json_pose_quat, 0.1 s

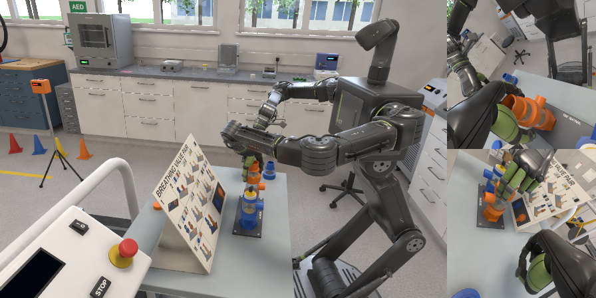R 424 -140 109, 1 0 -100, 77 64 1, 0, tips 18 42 103, 19 52 105, 7 44 64, -10 43 57, -22 42 52. L 454 48 143, 0 1 -100, 71 70 1, 65, tips 15 -7 125, 24 -87 126, 6 -87 125, -10 -40 64, -21 -39 58. Base. Camera 648 983 692, -8 -90 -43, -100 8 3
{"right": {"position": [0.424, -0.140, 0.109], "rotation": [0.004, 0.424, 0.906, 0.001], "gripper": 0.000, "thumb": [0.018, 0.042, 0.103], "index": [0.019, 0.052, 0.105], "middle": [0.007, 0.044, 0.064], "ring": [-0.010, 0.043, 0.057], "little": [-0.022, 0.042, 0.052]}, "left": {"position": [0.454, 0.048, 0.143], "rotation": [0.003, -0.386, -0.923, -0.004], "gripper": 0.065, "thumb": [0.015, -0.007, 0.125], "index": [0.024, -0.087, 0.126], "middle": [0.006, -0.087, 0.125], "ring": [-0.010, -0.040, 0.064], "little": [-0.021, -0.039, 0.058]}, "base": [0.000, 0.000, 0.000]}

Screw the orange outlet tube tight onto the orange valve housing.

{"right": {"position": [0.424, -0.139, 0.109], "thumb": [0.020, 0.051, 0.097], "index": [0.022, 0.044, 0.099], "middle": [0.007, 0.044, 0.061], "ring": [-0.010, 0.043, 0.055], "little": [-0.022, 0.043, 0.050]}, "left": {"position": [0.454, 0.050, 0.143], "rotation": [-0.001, -0.160, -0.987, -0.006], "index": [0.024, -0.086, 0.126], "ring": [-0.010, -0.040, 0.066], "little": [-0.021, -0.039, 0.059]}}
